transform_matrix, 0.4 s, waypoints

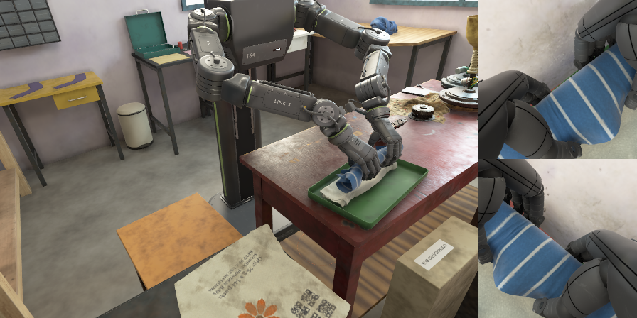R 634 -54 827, -4 24 -97, 96 29 3, 36, tips 15 14 105, 17 64 105, 3 61 106, -10 59 102, -24 56 92. L 629 16 828, 1 -24 -97, -100 6 -3, 36, tips 14 -12 105, 18 -62 105, 3 -59 106, -11 -58 102, -23 -57 92. Base. Camera 1058 -676 1305, -74 42 -52, 53 84 -7
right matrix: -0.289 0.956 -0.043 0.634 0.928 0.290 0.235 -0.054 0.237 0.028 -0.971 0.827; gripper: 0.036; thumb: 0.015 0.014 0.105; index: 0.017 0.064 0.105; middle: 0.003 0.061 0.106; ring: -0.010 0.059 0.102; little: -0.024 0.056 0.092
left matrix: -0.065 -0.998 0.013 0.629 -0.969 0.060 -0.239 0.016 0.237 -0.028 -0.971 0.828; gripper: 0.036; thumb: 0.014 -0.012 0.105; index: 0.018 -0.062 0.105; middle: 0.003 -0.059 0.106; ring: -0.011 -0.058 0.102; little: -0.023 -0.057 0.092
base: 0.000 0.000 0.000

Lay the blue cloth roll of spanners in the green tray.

right matrix: -0.295 0.955 -0.017 0.679 0.928 0.291 0.231 -0.051 0.226 0.052 -0.973 0.790; gripper: 0.021; thumb: 0.015 0.041 0.098; index: 0.017 0.050 0.103; middle: 0.004 0.050 0.103; ring: -0.011 0.055 0.101; little: -0.023 0.057 0.092
left matrix: -0.061 -0.997 0.042 0.672 -0.970 0.050 -0.237 0.020 0.234 -0.056 -0.971 0.792; gripper: 0.021; thumb: 0.015 -0.040 0.098; index: 0.018 -0.048 0.102; middle: 0.003 -0.048 0.102; ring: -0.010 -0.053 0.101; little: -0.023 -0.056 0.092
